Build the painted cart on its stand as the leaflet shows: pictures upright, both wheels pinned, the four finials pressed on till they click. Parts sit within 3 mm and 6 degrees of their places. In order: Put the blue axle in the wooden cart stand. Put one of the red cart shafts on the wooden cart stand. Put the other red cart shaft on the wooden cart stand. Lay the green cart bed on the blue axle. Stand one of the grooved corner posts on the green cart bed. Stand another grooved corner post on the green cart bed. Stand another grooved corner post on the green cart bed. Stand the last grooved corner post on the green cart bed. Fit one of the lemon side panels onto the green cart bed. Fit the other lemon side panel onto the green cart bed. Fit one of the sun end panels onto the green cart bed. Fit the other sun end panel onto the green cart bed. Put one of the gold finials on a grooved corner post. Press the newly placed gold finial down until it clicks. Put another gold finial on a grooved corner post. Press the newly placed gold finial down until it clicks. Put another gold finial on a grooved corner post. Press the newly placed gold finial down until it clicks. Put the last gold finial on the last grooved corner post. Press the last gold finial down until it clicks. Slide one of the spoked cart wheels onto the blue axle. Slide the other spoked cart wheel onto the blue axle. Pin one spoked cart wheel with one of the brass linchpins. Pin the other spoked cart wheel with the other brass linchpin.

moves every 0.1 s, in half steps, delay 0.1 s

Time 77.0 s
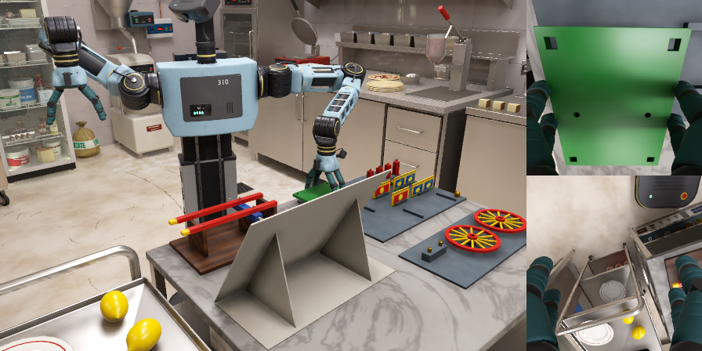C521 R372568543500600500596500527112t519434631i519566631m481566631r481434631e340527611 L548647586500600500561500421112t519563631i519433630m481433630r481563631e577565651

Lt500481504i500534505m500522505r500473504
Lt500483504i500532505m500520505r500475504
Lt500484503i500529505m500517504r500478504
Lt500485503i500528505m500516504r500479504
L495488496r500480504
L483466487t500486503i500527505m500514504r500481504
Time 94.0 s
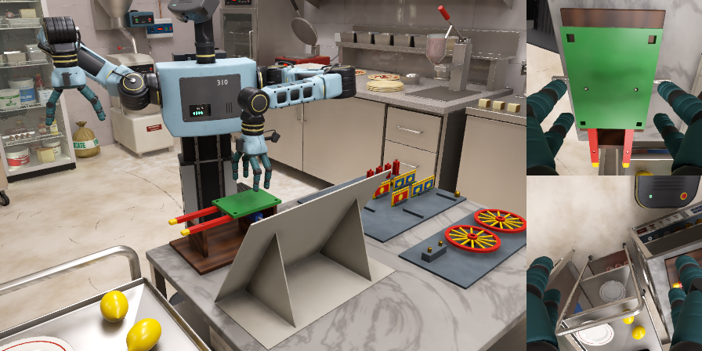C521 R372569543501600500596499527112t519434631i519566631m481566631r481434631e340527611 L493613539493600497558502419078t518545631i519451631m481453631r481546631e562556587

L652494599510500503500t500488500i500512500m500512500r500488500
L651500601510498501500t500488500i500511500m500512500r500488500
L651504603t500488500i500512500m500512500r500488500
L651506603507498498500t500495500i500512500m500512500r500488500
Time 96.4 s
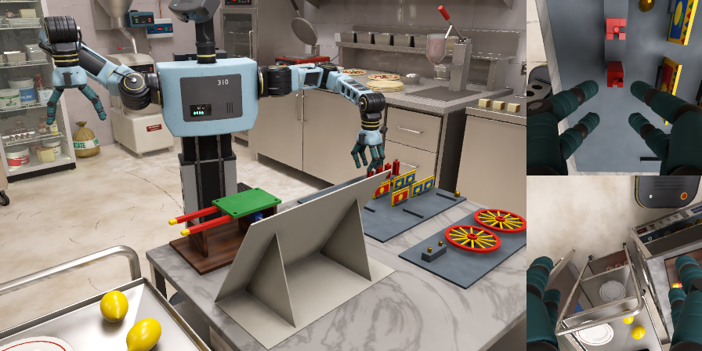C521 R372568544500600500596500527112t519434631i519566631m481566631r481434631e340527611 L588635614500600500562500421029t518523631i519477631m481477631r481523631e557568683

hold
L499500498
hold
L499500498
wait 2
L500520500
L499542502
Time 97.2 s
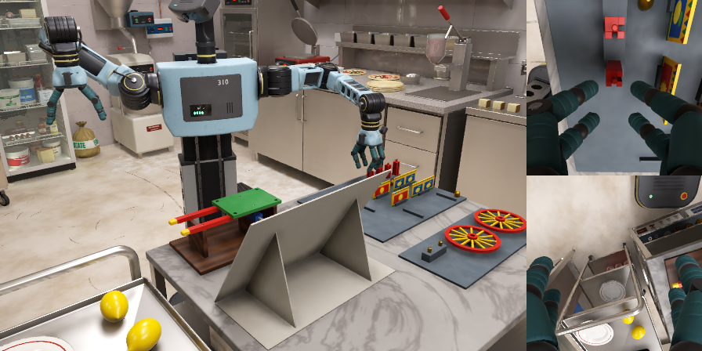C521 R372568544500600500596500527112t519434631i519566631m481566631r481434631e340527611 L588635614500600500562500421029t518523631i519477631m481477631r481523631e558568682

L499562502
L499570502e512504487
L500560500e509508490
L500544500
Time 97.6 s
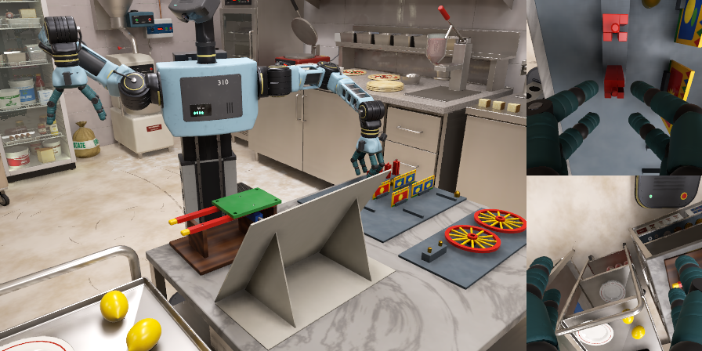C521 R372568544500600500596500527112t519434631i519566631m481566631r481434631e340527611 L588644614500600501562500421029t518523631i519477631m481477631r481523631e560568681

L500524500
L499512502
hold
hold
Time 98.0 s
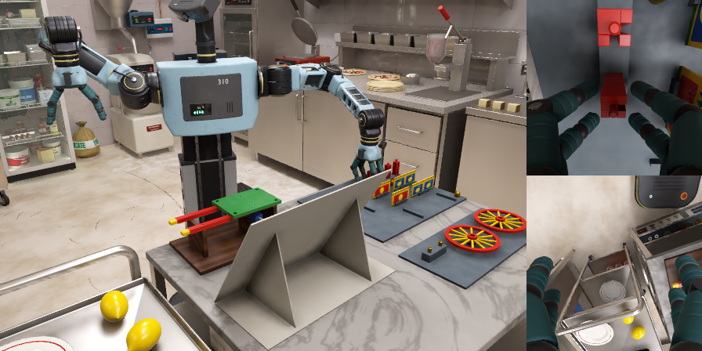C521 R372568544500600500596500527112t519434631i519566631m481566631r481434631e340527611 L588649614500600500562500421029t518523631i519477631m481477631r481523631e560568680

hold
Lt500494500i500506500m500506500r500494500
Lt500488500i500512500m500512500r500488500
Lm500512500r500488500
Lt500496499i500507498m500507498r500493498
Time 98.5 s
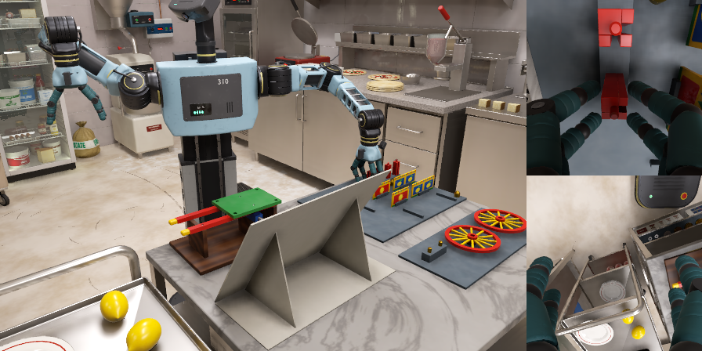C521 R372568544500600500596500527112t519434631i519566631m481566631r481434631e340527611 L588649614500600500562500421016t518516631i519483631m481483631r481517631e560568680

Lt500492496i500515493m500512494r500487494
Lt500486493i500523488m500518490r500481490
Lt500485492i500523488m500518490r500482490
Lt500484493i500523489m500514493r500486493
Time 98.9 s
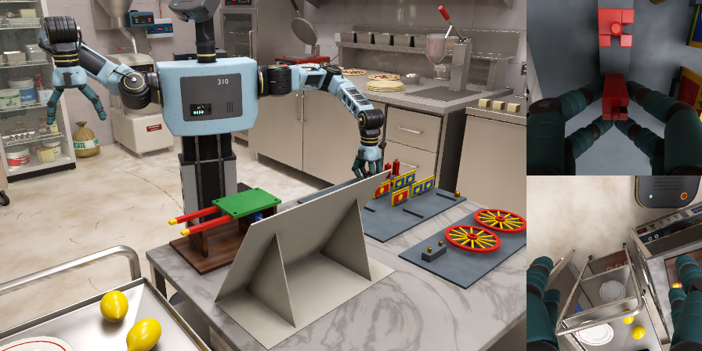C521 R372568544500600500596500527112t519434631i519566631m481566631r481434631e340527611 L588649614500600500562500421012t518514631i519486631m481494627r481505627e560568680

hold
hold
L498470499
L495440494500504500500
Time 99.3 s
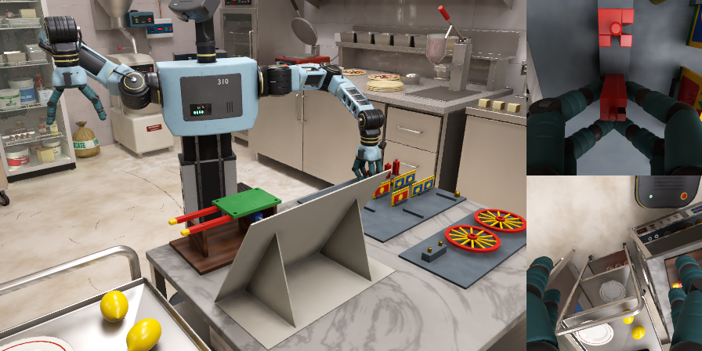C521 R372568544500600500596500527112t519434631i519566631m481566631r481434631e340527611 L588648614500600500562500421012t518514630i519486631m481494627r481505628e560568680

L478412477502516501500
L455402453503530503500e515494486
L428406425505544504500e534500464
L408416402505554506500e554498439
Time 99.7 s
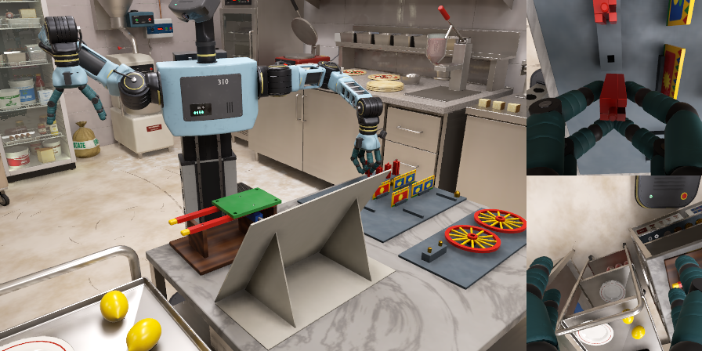C521 R372568544500600500596500527112t519434631i519566631m481566631r481434631e340527611 L583634608500600501552501414012t518514630i519486631m481494627r481505628e561567679

L394428385505560506500e568496410
L387436381505564506500e575490393
L381442379503568505500
L379444381501570504500
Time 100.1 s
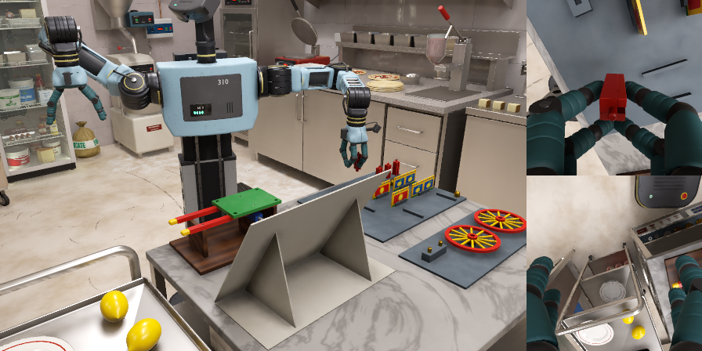C521 R372568543500600500596500527112t519434631i519566631m481566631r481434631e340527611 L567624590499600504521504402012t518514630i519486631m481494627r481505628e572566664

L374446383500572506500
L371448387498574506500
L366452389498574506500e522466327
L361458392497574503500
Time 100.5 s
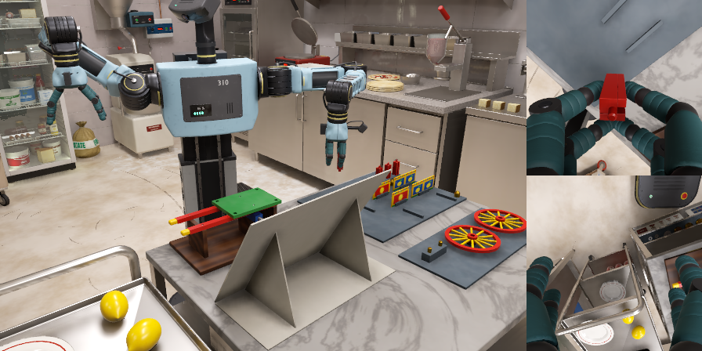C521 R372568543500600500596500527112t519434631i519566631m481566631r481434631e340527611 L548616572498600505483505402012t518514630i519486631m481494627r481505628e579562639

L358466393497572503500i500524488
L356472395496570501500
L356478395494568500500
L355488397494566500500e432474334
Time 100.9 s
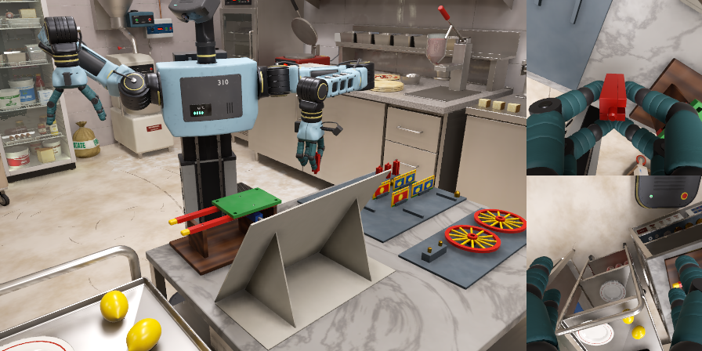C521 R372568543500600500596500527112t519434631i519566631m481566631r481434631e340527611 L526611555500600505448504415012t518514630i519486631m481494627r481505628e576557611

L362504403494560500500e422482350
L376522413494554500500
L406548437494542500500
L439564461496530501500
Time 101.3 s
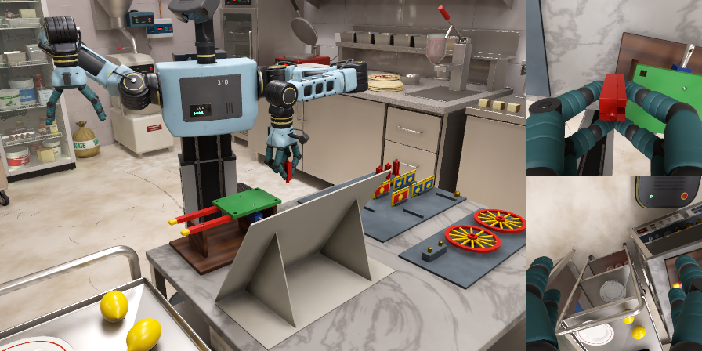C521 R372569543500600500596500527112t519434631i519566631m481566631r481434631e340527611 L507613541502600503425503434012t518514630i519486631m481494627r481505628e564555590

L468556482496518501500
hold
L496516499
hold
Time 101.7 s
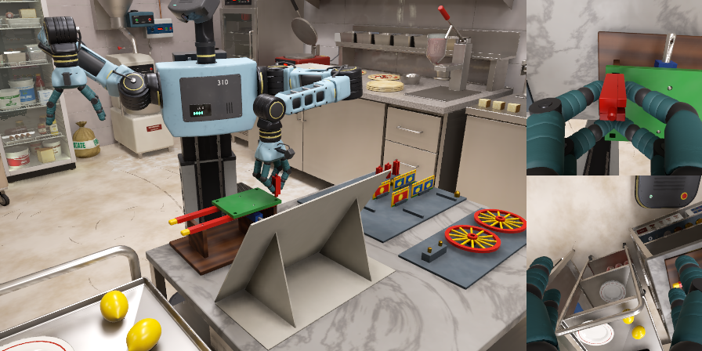C521 R372568543500600500596500527112t519434631i519566631m481566631r481434631e340527611 L503620539502600501420502440012t518514630i519486631m481494627r481505628e561558586

hold
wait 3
L501498504
L503498505
hold
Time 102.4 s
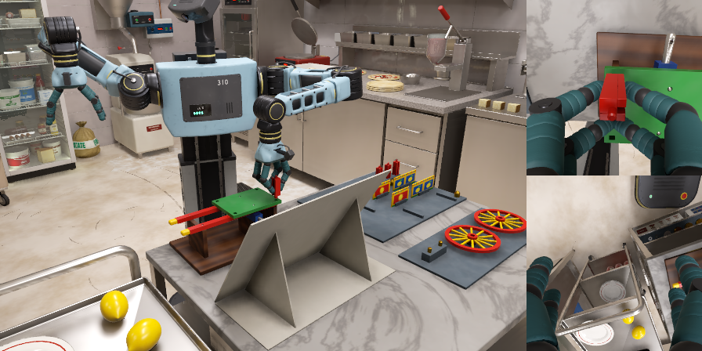C521 R372569543500600500596500527112t519434631i519566631m481566631r481434631e340527611 L503620539502600501420502440012t518514630i519486631m481494627r481505628e561558586

hold
hold
L499504502
L499508504501500498500t500486495
hold
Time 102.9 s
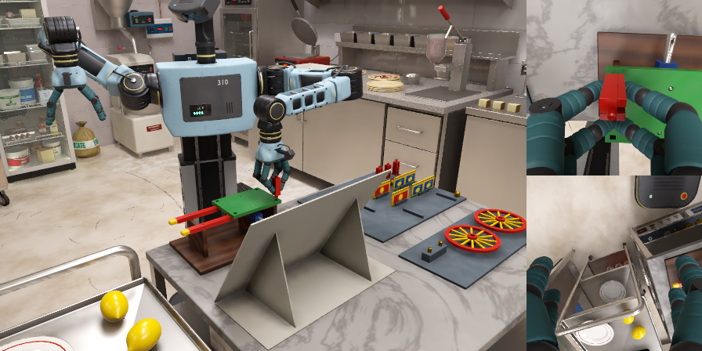C521 R372569543500600500596500527112t519434631i519566631m481566631r481434631e340527611 L503621539502600501420502440012t518514630i519486631m481494627r481505628e561559586

hold
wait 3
L499500502
L500502500
L500508500
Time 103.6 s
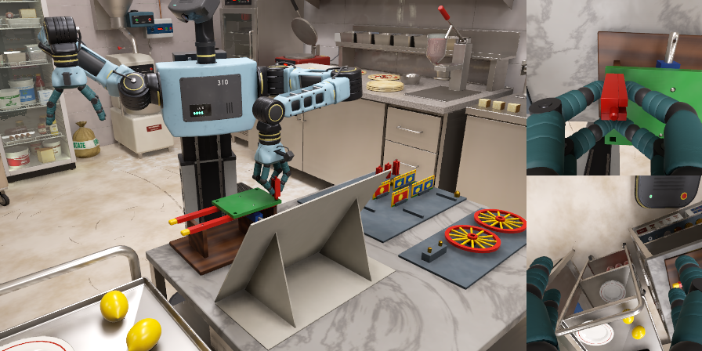C521 R372569543500600500596500527112t519434631i519566631m481566631r481434631e340527611 L503622539502600501420503440012t518514631i519486631m481494627r481505628e561559586

L501512502
L501514502
L501514502
L501510502
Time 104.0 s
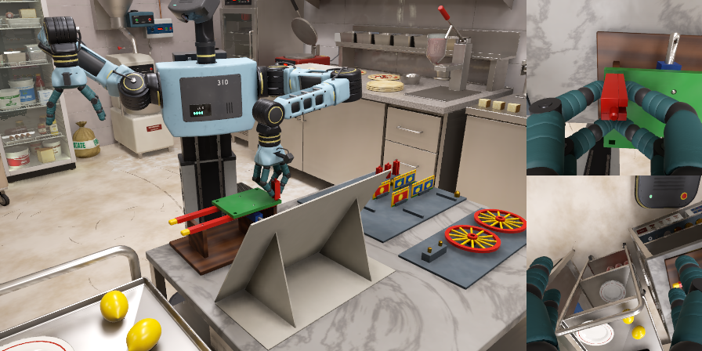C521 R372569543500600500596500527112t519434631i519566631m481566631r481434631e340527611 L503623539502600501420503440012t518514631i519486631m481494627r481505628e561560585

hold
hold
hold
Lt500492497i500514494m500508496r500492496
Lt500499500i500501500m500501500r500499500
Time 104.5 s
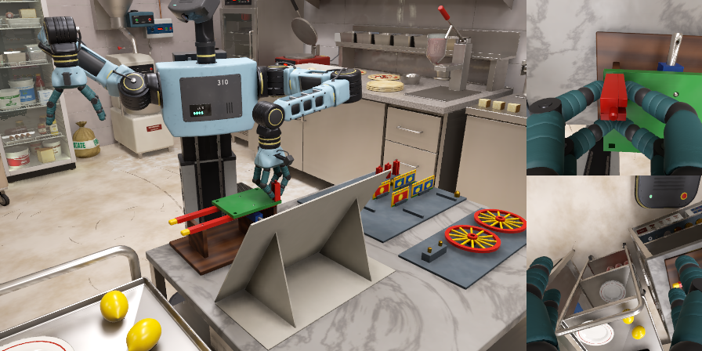C521 R372569543500600500596500527112t519434631i519566631m481566631r481434631e340527611 L503624539502600501420503440012t518514631i519486631m481494627r481505628e561560585

Lt500502500i500498500m500498500r500502500
Lt500504500i500496500m500496500r500504500
Lt500508500i500492500m500490501r500510501
Lt500509500i500492500m500488502r500512502
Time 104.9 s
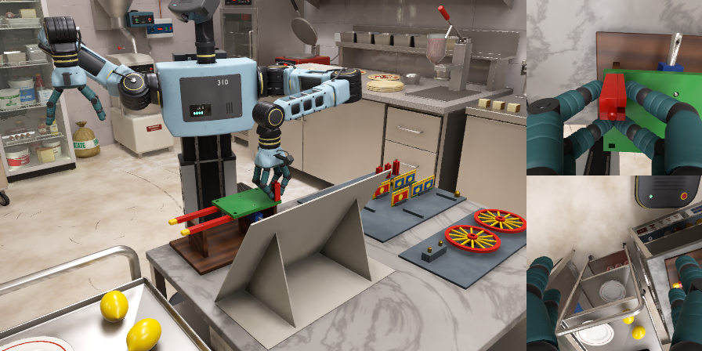C521 R372569543500600500596500527112t519434631i519566631m481566631r481434631e340527611 L503624539503600501420503440018t518517631i519483631m481491628r481508628e561560585

Lt500505500i500495500m500489503r500512502
Lm500492502r500508502
L501486502r500505501
L501460502m500497501r500503501
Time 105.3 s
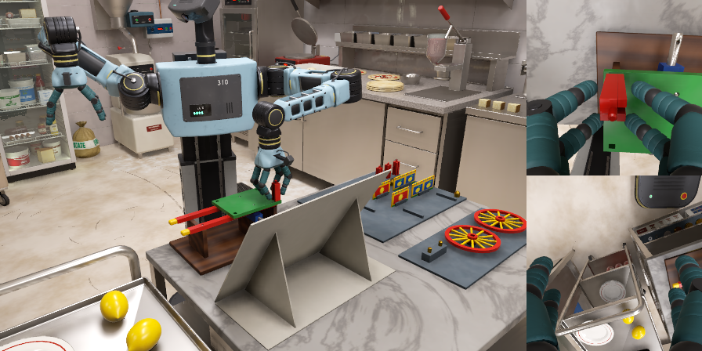C521 R372569543500600500596500527112t519434631i519566631m481566631r481434631e340527611 L503624539502600501420503440031t518523631i519477631m481480630r481520630e561560585

L507428506500496500500
L513398512499492502500
L532386526499486502500m500499500
L561392547501478504500r500501500
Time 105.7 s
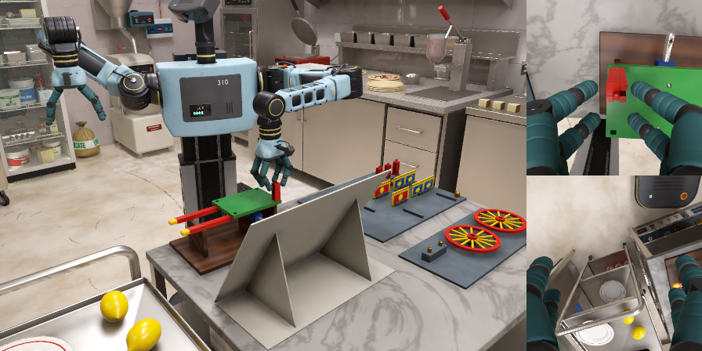C521 R372569543500600500596500527112t519434631i519566631m481566631r481434631e340527611 L504614540502600501421502438030t518523631i519477631m481478631r481522631e563555588

L590420568501472504500e563476598
L614462586503466505500e571494625
L627498598503460505500
L632522604503454503500
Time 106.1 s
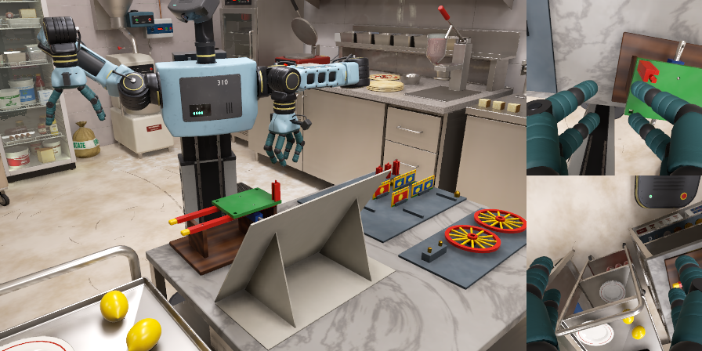C521 R372569543500600500596499527112t519434631i519566631m481566631r481434631e340527611 L517602549499600501431500428030t518523631i519477631m481477631r481523631e573553606

L631530606503450503500
L631530606504446501500
L631528608504442501500
L630528610504440499500
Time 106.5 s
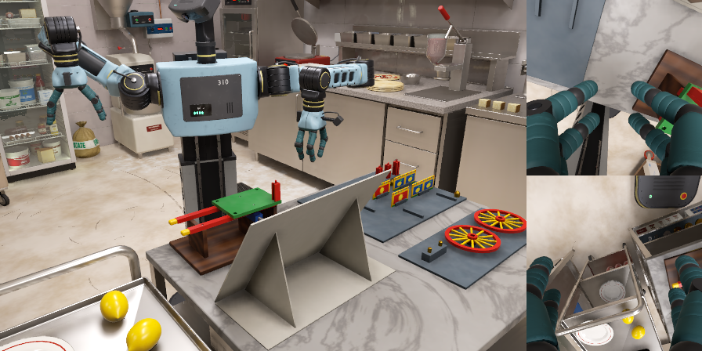C521 R372568543500600500596500527112t519434631i519566631m481566631r481434631e340527611 L537606565497600501453499412030t518523631i519477631m481477631r481523631e579559633

L630528611504438499500
L627528615503436497500
L624530616503434497500e446534647
L622530617503432497500e437532634
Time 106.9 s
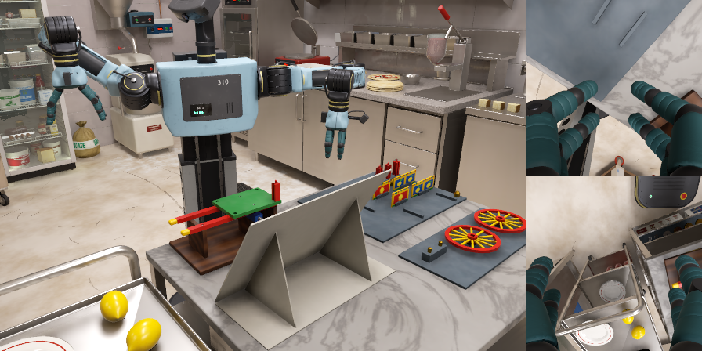C521 R372568543500600500596500527112t519434631i519566631m481566631r481434631e340527611 L558610581496600501484500401030t518523631i519477631m481477631r481523631e575565658

L619534619503432497500e432530616
L617536620504432495500e429524606
L615542620504434495500e432516588
L615546620502434494500e434514576
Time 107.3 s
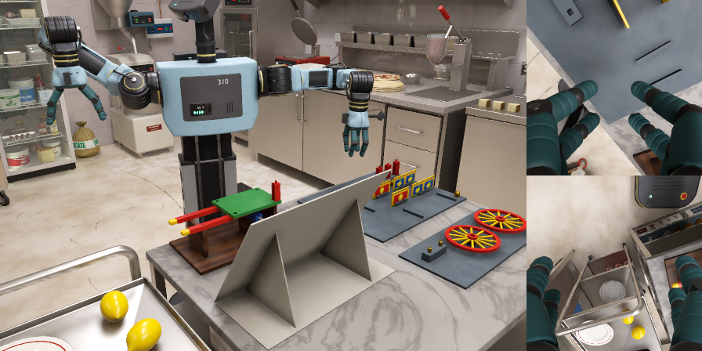C521 R372568544500600500596500527112t519434631i519566631m481566631r481434631e339527611 L576616599497600500520501402030t518523631i519477631m481477631r481523631e564569675

L608552615502438494500
L598562606502442494500
L579572586502452494500
L555580560502462494500e480504517
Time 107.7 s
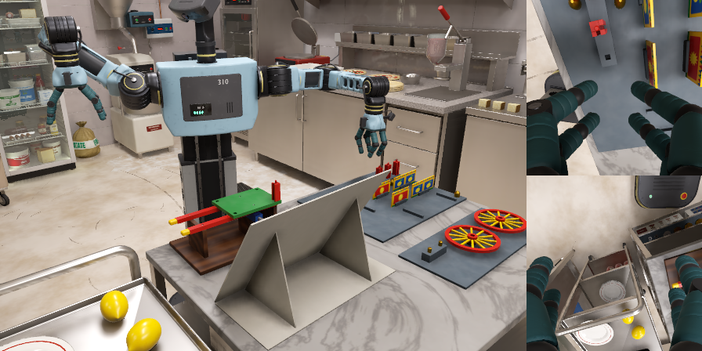C521 R372568544500600500596500527112t519434631i519566631m481566631r481434631e339527611 L592624616498600499550500413030t518523631i519477631m481477631r481523631e556570683

L531572536501474496500e489506509
L515550519e495510503
L506526508
hold
